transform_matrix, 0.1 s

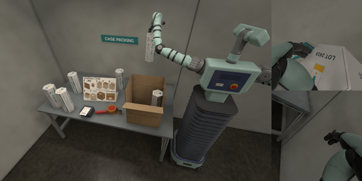R 285 -278 306, 0 0 -100, 64 77 0, 81, tips 13 -31 89, 18 110 90, 4 111 91. L 400 631 754, 0 1 -100, -84 -54 -1, 81, tips 13 13 101, 18 -98 98, 3 -98 101. Base. Camera -983 479 1157, 75 18 -64, 23 -97 0
right matrix: -0.772 0.636 -0.004 0.285 0.636 0.772 -0.002 -0.278 0.002 -0.005 -1.000 0.306; gripper: 0.081; thumb: 0.013 -0.031 0.089; index: 0.018 0.110 0.090; middle: 0.004 0.111 0.091
left matrix: 0.537 -0.844 0.004 0.400 -0.844 -0.537 0.009 0.631 -0.005 -0.008 -1.000 0.754; gripper: 0.081; thumb: 0.013 0.013 0.101; index: 0.018 -0.098 0.098; middle: 0.003 -0.098 0.101
base: 0.000 0.000 0.000

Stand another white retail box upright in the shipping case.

right matrix: -0.772 0.636 -0.004 0.287 0.636 0.772 -0.002 -0.279 0.002 -0.004 -1.000 0.305; thumb: 0.013 -0.031 0.088
left matrix: 0.537 -0.844 0.003 0.403 -0.844 -0.537 0.008 0.630 -0.006 -0.007 -1.000 0.754; thumb: 0.013 -0.013 0.105; index: 0.018 -0.083 0.103; middle: 0.003 -0.085 0.103
base: -0.052 -0.023 0.000
